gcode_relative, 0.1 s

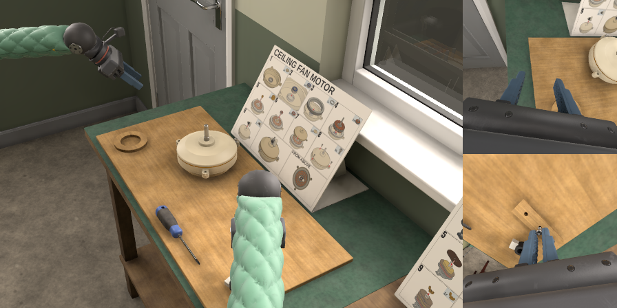R 699 -283 50, 0 0 -100, 87 -50 0, 10. L 721 436 158, 66 -21 -72, -30 -95 0, 50. Base. Camera 259 -941 936, 40 70 -60, 87 -50 0

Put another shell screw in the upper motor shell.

T1 G91 G1 X1.1 Y10.6 Z11.1 A0.0 B0.0 C0.0 S0.0
